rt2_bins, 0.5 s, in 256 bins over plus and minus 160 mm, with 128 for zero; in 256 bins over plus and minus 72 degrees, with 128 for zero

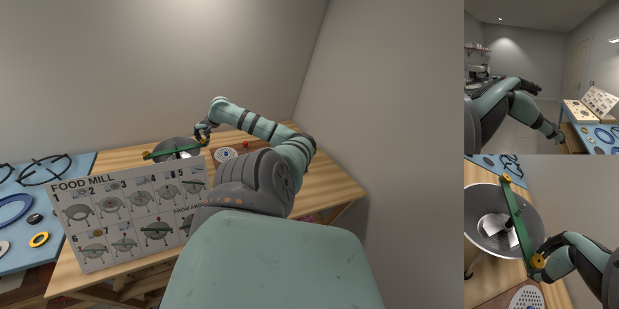R 229 -623 170, -1 0 -100, 90 -44 -1, 32, tips 12 16 104, 18 61 105, 3 61 105. L 387 250 586, 70 -47 -54, -67 -69 -27, 81, tips 13 10 103, 18 -89 104, 3 -89 105. Base. Head -80 43. Camera 19 -82 631, 11 -72 -69, -98 -17 3

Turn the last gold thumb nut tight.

0 128 129 127 128 127 234 150 128 128 128 128 129 128 128 129 128 128 128 128 128 128 128 0 128 128 128 128 128 128 128 128 128 128 128 128 128 128
